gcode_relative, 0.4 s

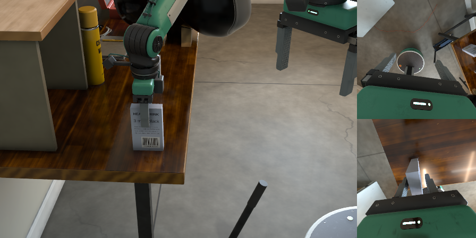R 616 -479 97, 1 -1 -100, -70 -71 0, 46. L 622 -14 392, 0 0 -100, 0 -100 0, 110. Camera 1217 357 726, -55 -65 -53, -76 65 -1

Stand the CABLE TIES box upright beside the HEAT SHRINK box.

T1 G91 G1 X0.3 Y0.5 Z6.3 A0.2 B0.2 C0.0 S61.7
